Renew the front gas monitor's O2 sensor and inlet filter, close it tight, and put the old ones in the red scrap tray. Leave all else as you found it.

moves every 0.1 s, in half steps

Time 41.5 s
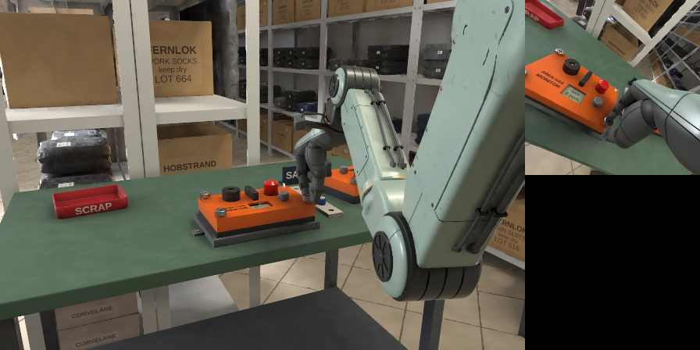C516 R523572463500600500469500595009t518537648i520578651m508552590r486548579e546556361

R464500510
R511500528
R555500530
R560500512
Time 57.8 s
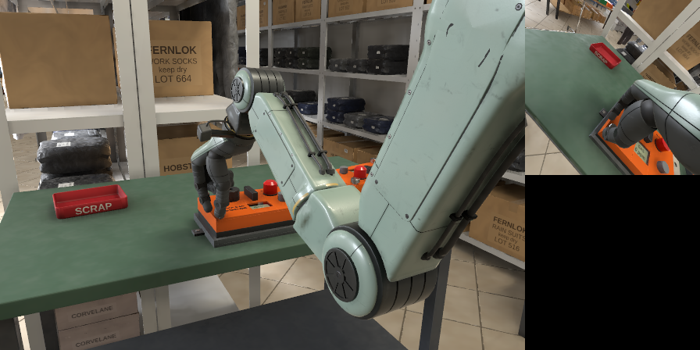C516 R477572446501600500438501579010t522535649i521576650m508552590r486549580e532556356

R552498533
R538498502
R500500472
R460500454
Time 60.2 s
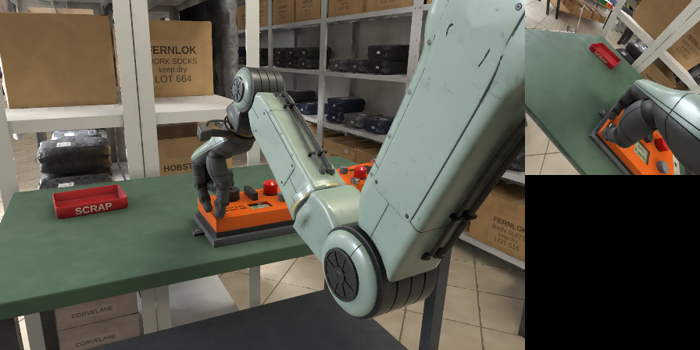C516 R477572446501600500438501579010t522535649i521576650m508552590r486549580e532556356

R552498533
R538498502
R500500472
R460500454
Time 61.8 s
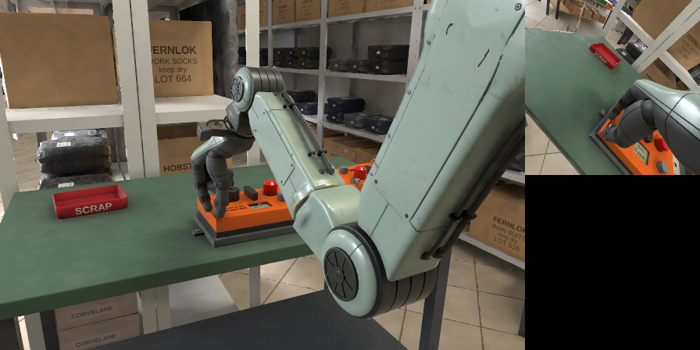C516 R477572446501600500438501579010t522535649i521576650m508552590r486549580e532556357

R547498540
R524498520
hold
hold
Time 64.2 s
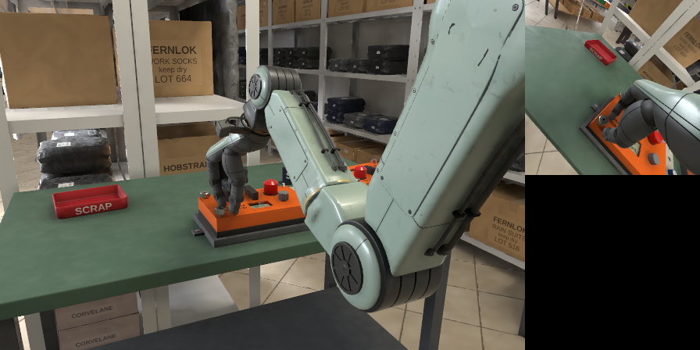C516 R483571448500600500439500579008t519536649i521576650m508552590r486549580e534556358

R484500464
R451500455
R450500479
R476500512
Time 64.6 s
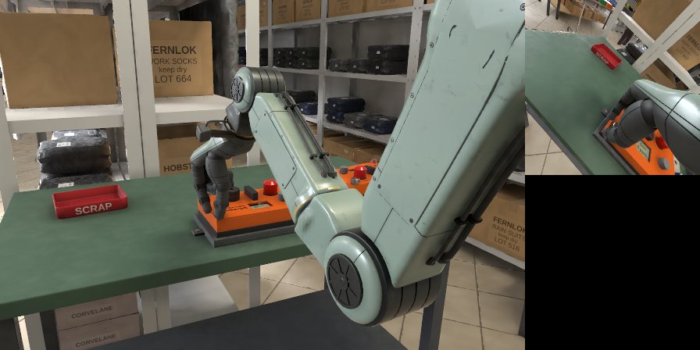C516 R475571442501600500439500579008t519537649i521576651m508552590r486549580e532557355

R518500537
R548500542t500499500i500501500
R539500515t499500500
R513500484
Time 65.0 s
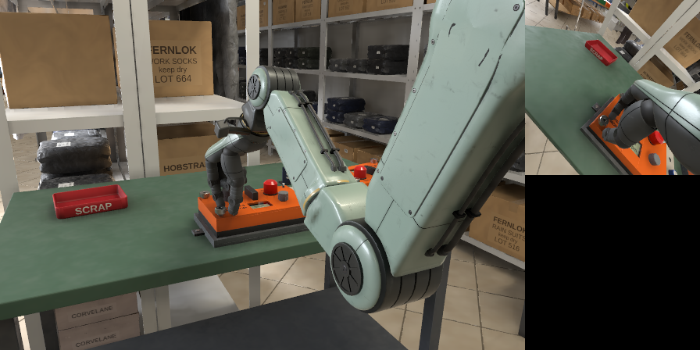C516 R482572447500600500439500579010t519535649i521576650m508552590r486549580e534556358

R490500477
R479500488
R486500497
R497500501i500498499
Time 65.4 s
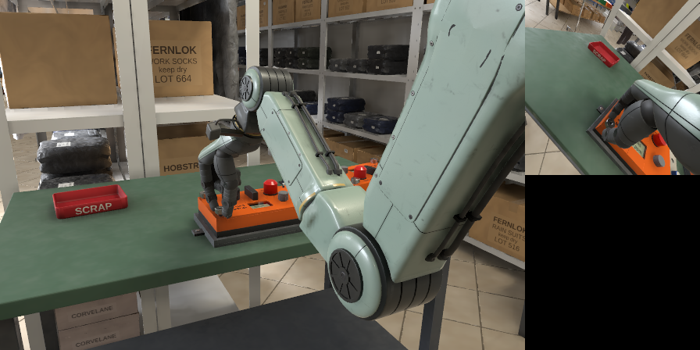C516 R479572445500600500439500579011t519535649i521578651m508552590r486549580e533556356

hold
Rt500503500i500498500
Rt500507500i500499500
Ri500499500
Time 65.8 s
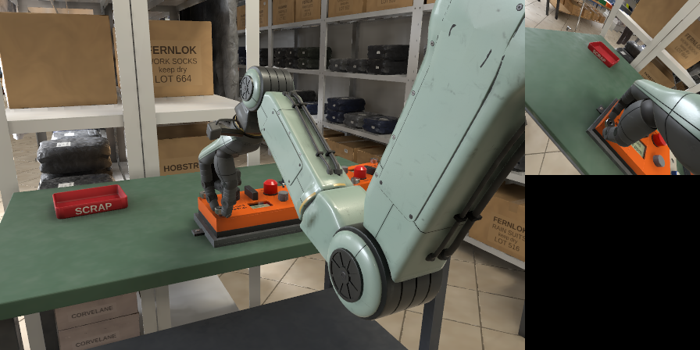C516 R480572445500600500439500579007t519539649i521577650m508552590r486549580e533556356

Rt500506500
Rt500503499i500495499
Rt500507497i501490497m500500498r500500498
Rt501511496i502485496m500499496r500500496
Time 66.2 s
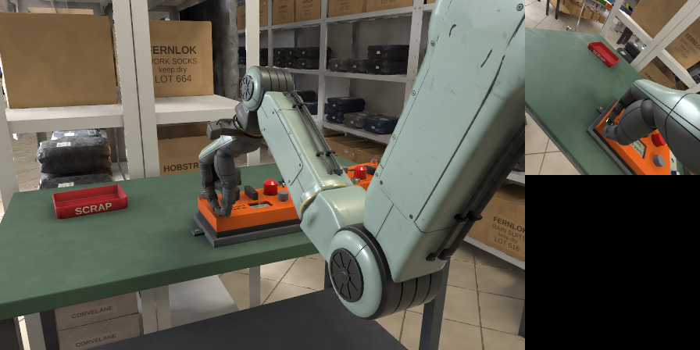C516 R480572445500600500439500579005t520540649i521576650m508552589r486549579e533556356

Rt501513496
Rm500500496r500500496
Rm500500496r500500497
Rm500500496r500500497
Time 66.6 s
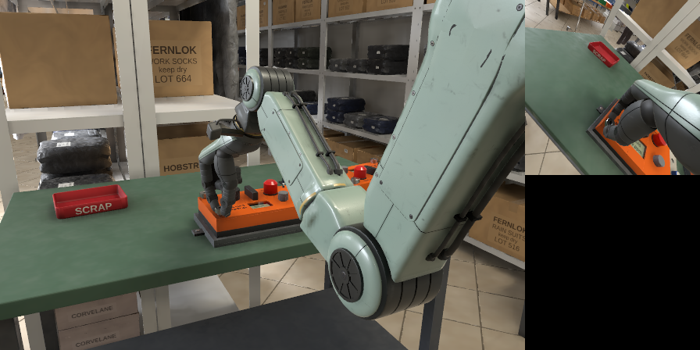C516 R480572445500600500439500579004t520541649i521575650m508552583r486549574e533556356

Ri502487496m500500496r500501497
hold
Rm500500496r500501497
R500496500
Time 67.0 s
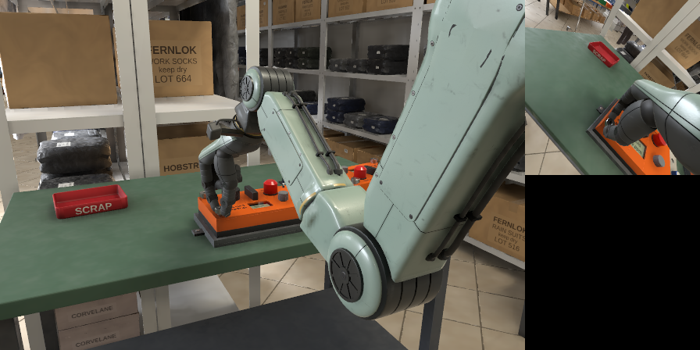C516 R480572445500600500439500579004t520541649i521575650m508552579r486550571e533556356

R500490500m500501497r500501497
R500484500
R494482500
R465490497m500501499r500501499
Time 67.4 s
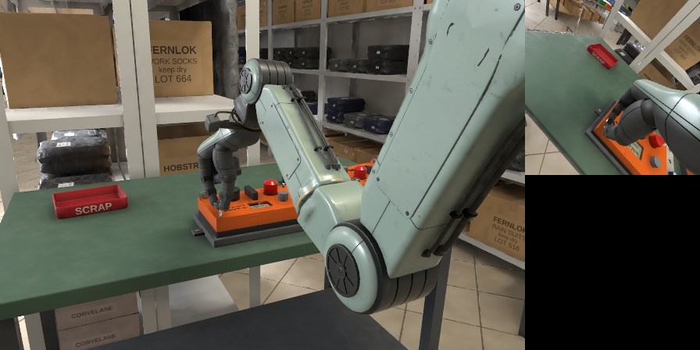C516 R478568445500600500439500579004t520541649i521575650m508553577r486551568e533556358

R436504494
R425520495
R429532494
R434540494
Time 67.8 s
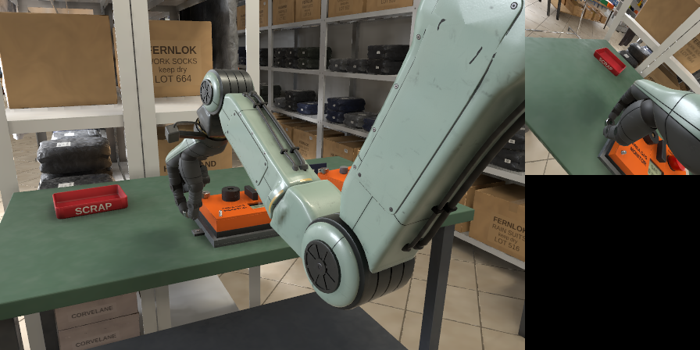C516 R462574444501600499439501579005t520541649i521575650m508554576r486552568e526554358

R438544495
R448546497
R458544497
R477532498
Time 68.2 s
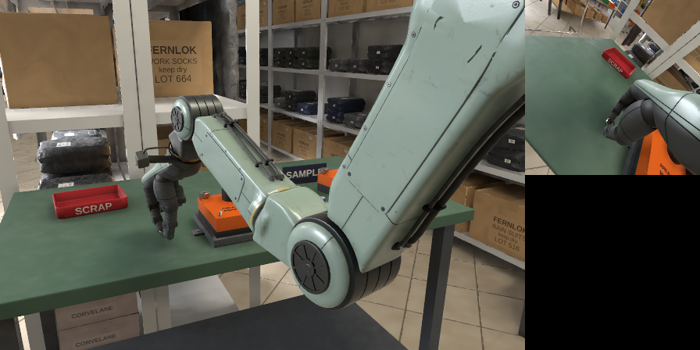C516 R451583443501600499438501579005t520541649i521575650m508554576r486552568e522553357

R494518500
R500512500
R500510500t501509497i502491497
R500506500t500503499i500497499
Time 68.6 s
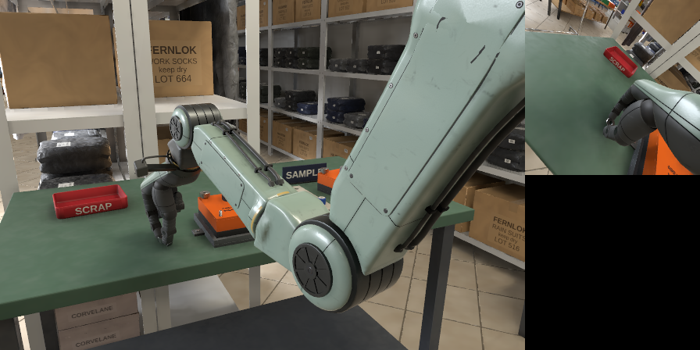C516 R451586443500600500439500579005t520540649i521575650m508554576r486552568e523554357

Rt500499500i500501500
hold
Rt500499500
Ri500501500
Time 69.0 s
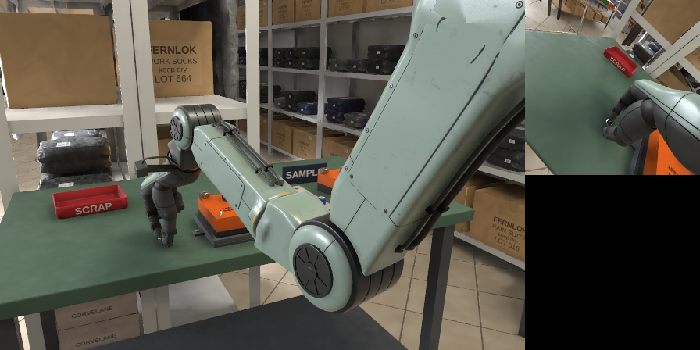C516 R451586443500600500439500579008t520538649i521577650m508554576r486552568e523554356

Rt500497500i499503500
Rt500492500i499506500m500499503r500499503
Rt500493500m500498505r500499506
Ri500502500m500499509r500499506
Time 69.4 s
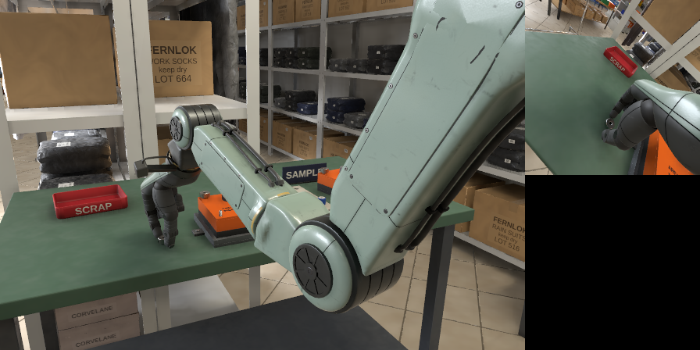C516 R451586443500600500439500579017t519532649i520583650m508552580r486551572e523554356

Ri500499500m500501506r500499506
Rm500500504r500499505
Rm500500503r500498505
Rm500500503
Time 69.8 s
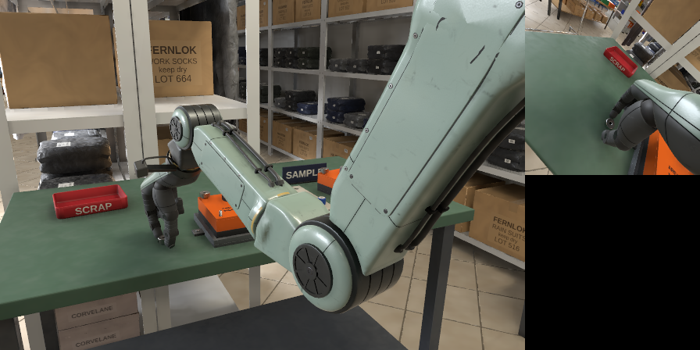C516 R451586443500600500439500579017t519531649i520582650m508552586r486549579e523554356

Rm500500503
R500496500t500501500i500499500m500500503
R502478501500502500500
R506460507500508500500
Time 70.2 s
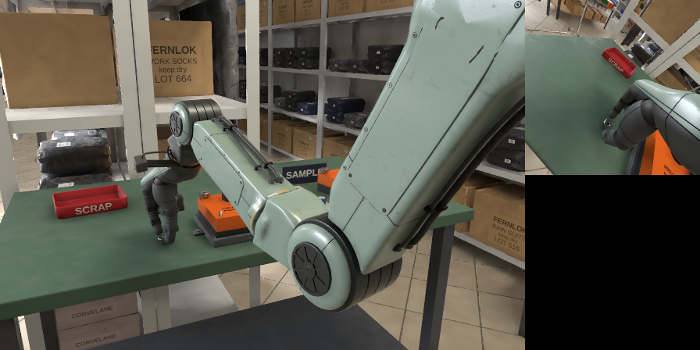C516 R451583443500600500440500580016t519532649i520581650m508552589r486548579e522553357

R515456523500524500500
R524462537500542500500
R528464543500550500500
R530464544500552500500
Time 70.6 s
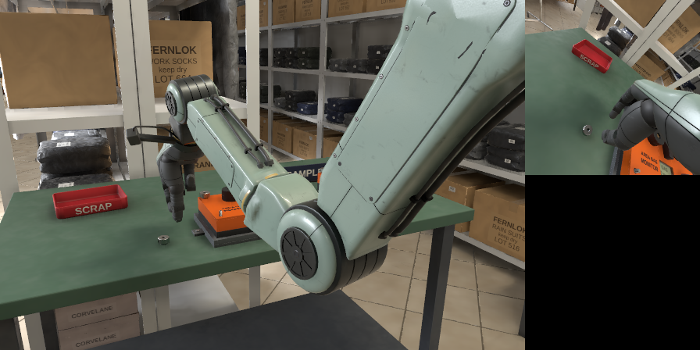C516 R457574451499600500468500595015t519532649i520581650m508552589r486548579e519551361

R530466544501554498500
R530468544501554498500
R529468546501552498500
R530470544501552498500
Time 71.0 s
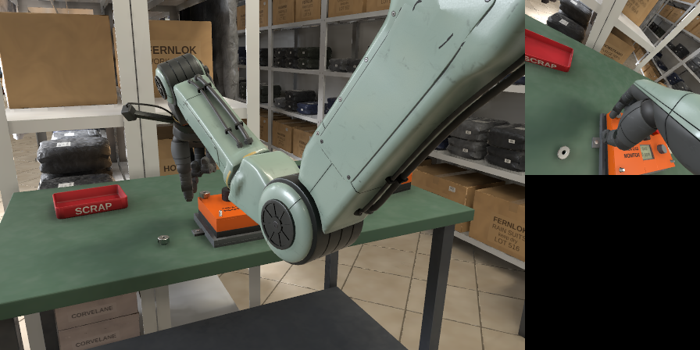C516 R463567461500600500508500600015t519532649i520581650m508552589r486548579e514545367

R527474541501550498500
R526478538501546498500
R523482535501540498500
R518486526501532498500
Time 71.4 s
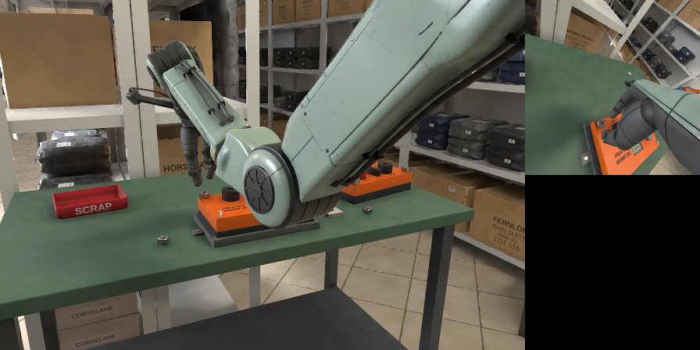C516 R469562469500600500541500591015t519532649i520581650m508552589r486548579e509538375

R511492515500518500500
hold
hold
hold
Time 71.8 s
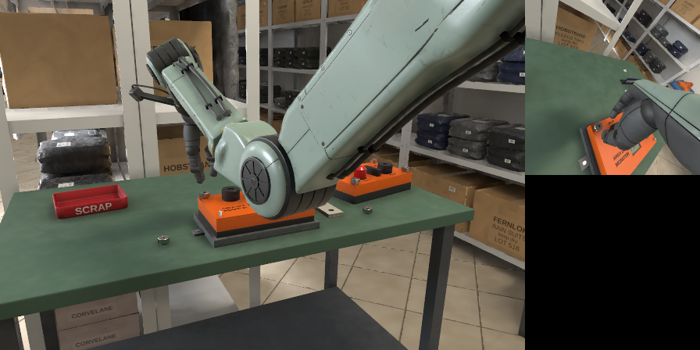C516 R470562470500600500545500589015t519532649i520581650m508552589r486548579e508536377

hold
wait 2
R492522503
R486544508
R489546506
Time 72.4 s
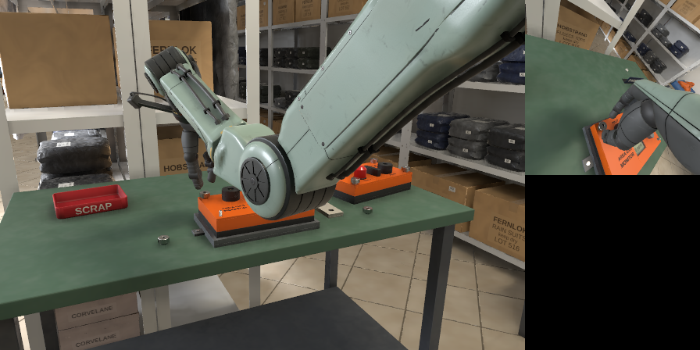C516 R468567471500600500545500589015t519532649i520581650m508552589r486548579e508536377

R495534502
R500520500
R501510498
R501506498
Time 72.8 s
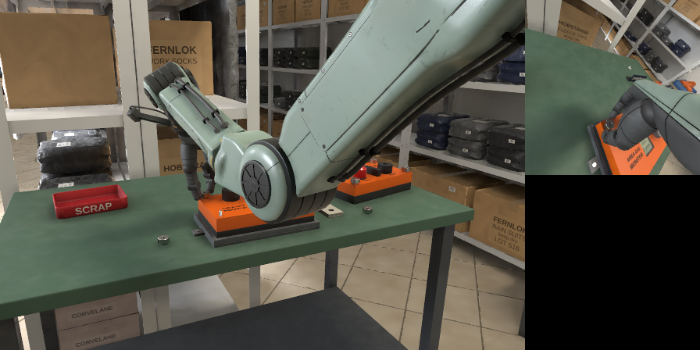C516 R468572472500600500545500589015t519532649i520581650m508552589r486548579e508537376

R500502500
hold
Rt500502500i500498500
Rt500505500i501494500
hold
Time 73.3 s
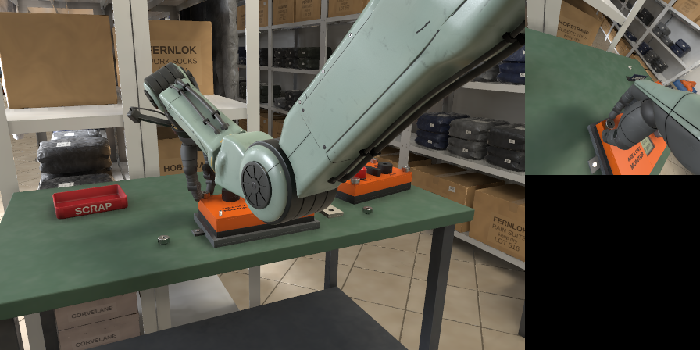C516 R468572472500600500545500589012t520534649i520579650m508552589r486548579e508537376

Rt500505500i501494500
Rt500504500i500497500
Rt500504500i500499500
Rt500501499i500497499
Rt501510497i502487496m500500498r500500499
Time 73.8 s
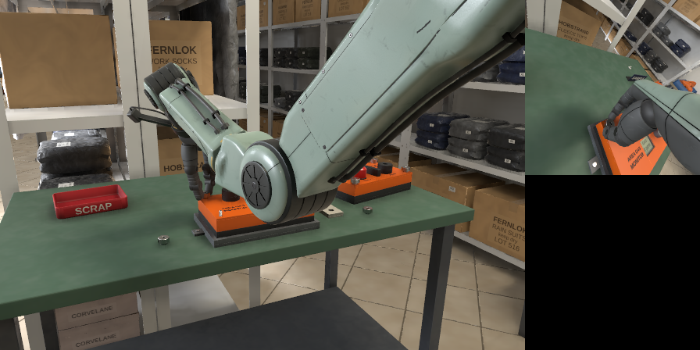C516 R468572472500600500545500589006t520539649i521575651m508552590r486548579e508537376

Rt502521493i504476492m500499496r500500496
Rt503528490i505470488
R500500500500494500500m500500496r500500496
R498500499500468500500t504528489m500500496r500500497
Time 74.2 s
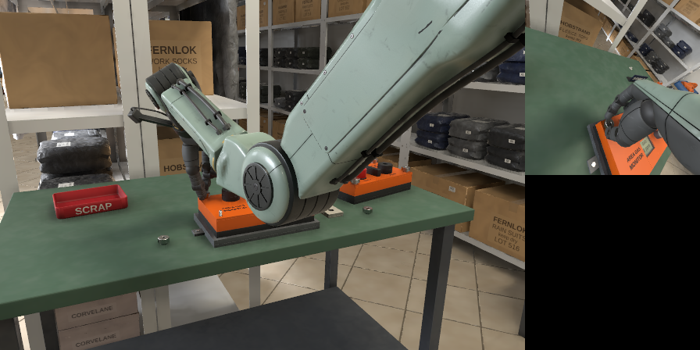C516 R468572471500600500540500591000t514541648i532569650m508552585r486548575e508537376

R497500501500438500500t509528489m500500496r500501497
R501500503500428500500t513526490m500500496r500501497
R505500504500428500500t509523491i494480490m500500496r500501497
R507502505500430500500
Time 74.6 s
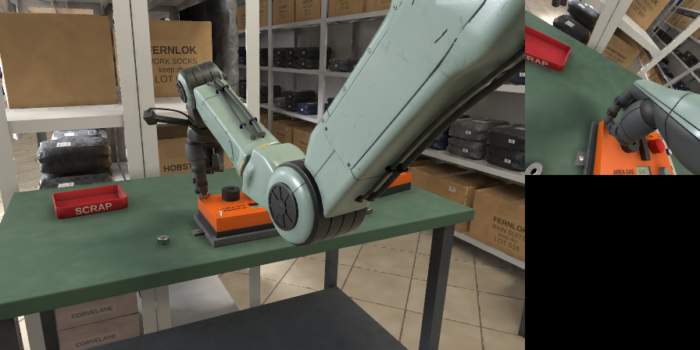C516 R467571471501600500487500599000t516551644i529558646m508552579r486549571e516543373

R507510505500444500500t505514495i496489495m500501497r500501497
R508510507502472501500t507515495i498488495
R512510509i499487494r500501498
R515510510t510517494i501486493m500501499r500501499
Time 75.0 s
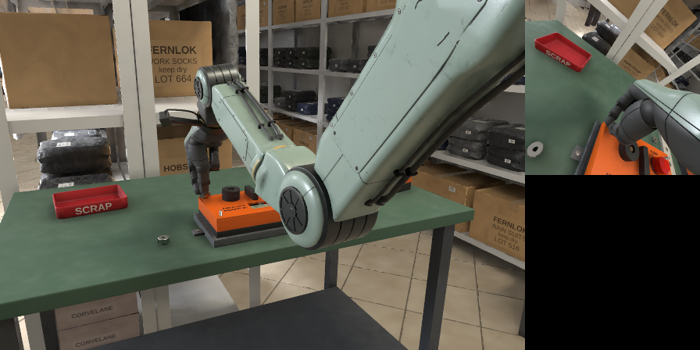C516 R466571470499600501468499595000t511551645i524557646m508553577r486551568e520544373

Rm500501499r500501499
Rt511515494i502490494m500501500r500501500
Rt509503499i499502500m500499505r500499504
Rt506488503i495518504m500498509r501497508
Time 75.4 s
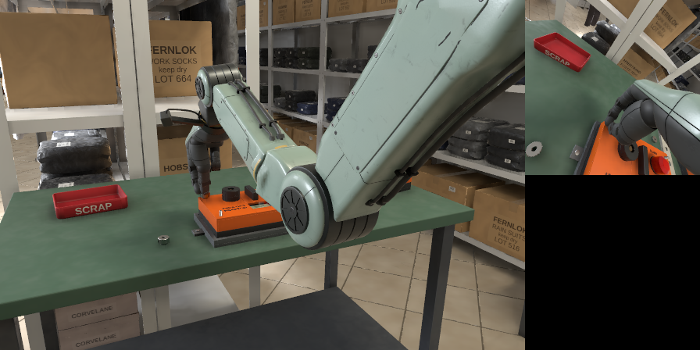C516 R466571471499600500468499595000t513550645i526556645m508553579r486550570e520544373

R510510508t506481504i494525505m500500508r500498507
Rt508479504i494527505m499501508r500499507
Rt506482503i495527504m500500505r500500505
Rt501495501i497510501
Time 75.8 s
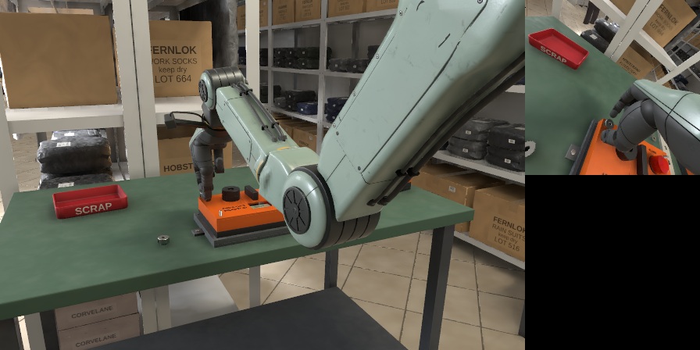C516 R469572472500600500469500595021t521529649i520586650m508553589r487549579e521544374

Rt499501500i500499500
R495490496i501494500
R496474499498498499500
R499470502
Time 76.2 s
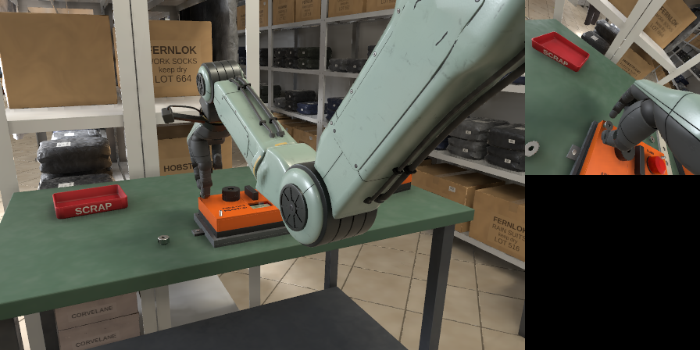C516 R467568472500600500468500595017t520531648i520582650m508552589r487549579e520544374

R501482503500500500500
R503496499
R503500499
R502500501t500501500i500496500
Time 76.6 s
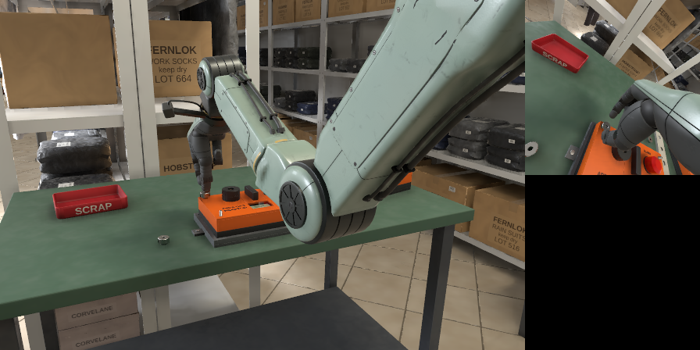C516 R468567471500600500468500595016t520531648i520581650m508552589r487549579e520543375

Rt499503500i500494500
Rt500503500i501494500
Rt500504500i501494500
Rt500504500i501494500
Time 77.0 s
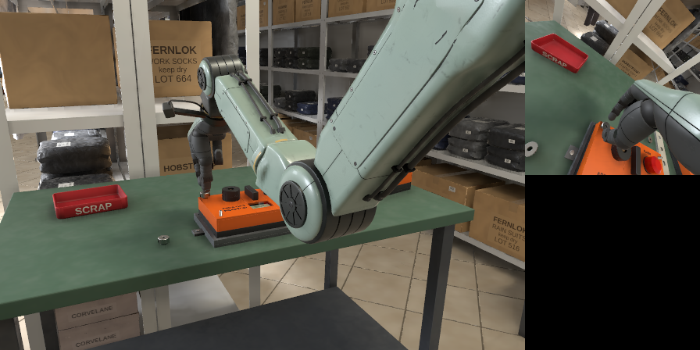C516 R468567472500600500468500595009t520535648i521574651m508552589r487549579e520543375

Ri500494500
Rt500504500i501494500
Rt500504500i501494500
Rt500504500i501494500
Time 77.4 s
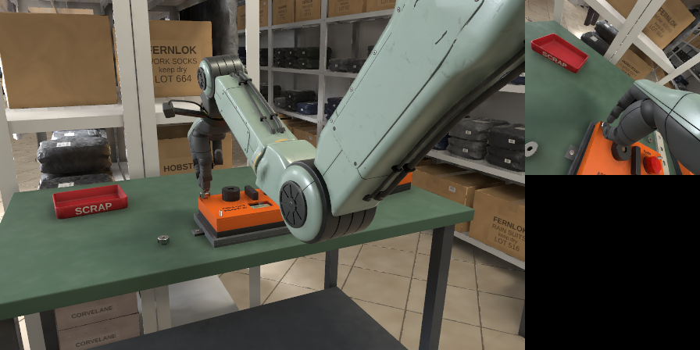C516 R468567472500600500468500595001t520540648i522566651m508552589r487549579e520543375

Rt500504500i500495499
Rt500504500i500496499
Rt500504500
Rt500504500
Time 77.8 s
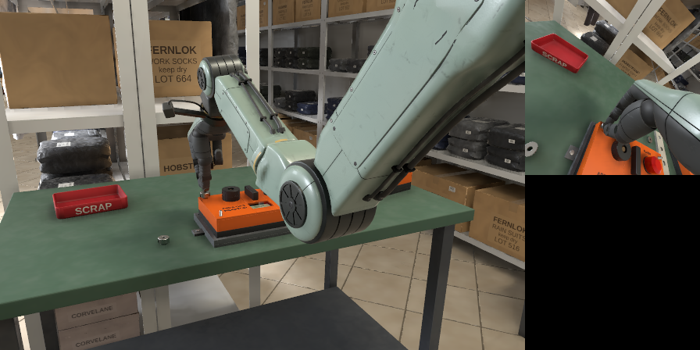C516 R468567472500600500468500595000t520544649i522562650m508552589r487549579e520543375

Rt500504500
Rt500505500
Rt500505500
Rt500504499i501496499m500500499r500500499
